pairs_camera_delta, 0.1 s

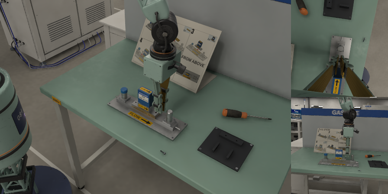R 58 37 1095, -1 77 64, -61 50 -61, 7. Camera 1692, 0 -77 -63

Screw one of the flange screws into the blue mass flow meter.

position x=-3 y=+1 z=+3 rotation rx=+0.0 ry=+0.0 rz=+0.1 grip=-7
